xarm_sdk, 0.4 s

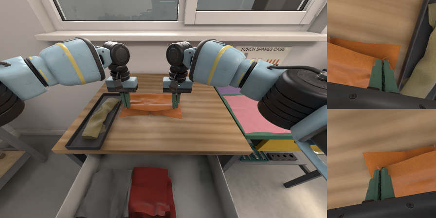R 633 -54 823, -9 1 -100, 3 100 1, 2. L 640 163 822, -9 1 -100, 3 100 0, 2. Base. Head 0 42. Camera 247 0 1146, 74 0 -67, 0 -100 0
right.set_servo_cartesian([633.5, -53.7, 822.8, 179.6, -5.0, 178.1])
right.set_gripper_position(19)
left.set_servo_cartesian([639.7, 163.0, 821.6, 179.7, -5.4, 178.5])
left.set_gripper_position(19)
base.move(0.0, 0.0, 0.0)
head.move(-0.1, 42.0)

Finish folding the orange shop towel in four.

right.set_servo_cartesian([636.3, -53.4, 806.1, 179.5, -3.3, 178.1])
right.set_gripper_position(0)
left.set_servo_cartesian([642.7, 163.0, 805.6, 179.5, -3.7, 178.5])
left.set_gripper_position(0)
